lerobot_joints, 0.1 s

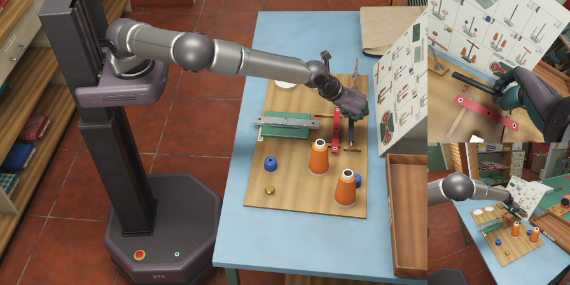R joints 45 72 53 72 109 -25 -144, 726 -126 79, 4 19 -98, 99 -16 1, 10, tips 15 34 124, 24 59 125, 6 59 125, -10 41 57, -22 41 52. Torso joints 775. Base. Camera 465 -1248 1186, -10 68 -73, 99 3 -11
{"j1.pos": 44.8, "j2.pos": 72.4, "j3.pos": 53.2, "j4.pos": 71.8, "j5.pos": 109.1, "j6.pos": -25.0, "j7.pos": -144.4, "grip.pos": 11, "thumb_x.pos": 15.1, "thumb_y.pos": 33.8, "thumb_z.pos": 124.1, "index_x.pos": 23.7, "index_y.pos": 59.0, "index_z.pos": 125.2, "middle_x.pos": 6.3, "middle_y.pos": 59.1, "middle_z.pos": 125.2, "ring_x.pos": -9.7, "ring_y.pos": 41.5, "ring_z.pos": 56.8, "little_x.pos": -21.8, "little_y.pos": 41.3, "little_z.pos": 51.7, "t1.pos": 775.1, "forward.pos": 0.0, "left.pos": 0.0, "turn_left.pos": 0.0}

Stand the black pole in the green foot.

{"j1.pos": 37.1, "j2.pos": 57.3, "j3.pos": 39.6, "j4.pos": 83.9, "j5.pos": 95.5, "j6.pos": -23.4, "j7.pos": -125.1, "grip.pos": 0, "thumb_x.pos": 17.1, "thumb_y.pos": 50.9, "thumb_z.pos": 118.3, "index_x.pos": 22.1, "index_y.pos": 50.4, "index_z.pos": 122.1, "middle_x.pos": 5.7, "middle_y.pos": 50.1, "middle_z.pos": 121.1, "ring_x.pos": -10.7, "ring_y.pos": 42.4, "ring_z.pos": 55.9, "little_x.pos": -21.4, "little_y.pos": 41.3, "little_z.pos": 51.6, "t1.pos": 774.8, "forward.pos": 0.0, "left.pos": 0.0, "turn_left.pos": 0.0}
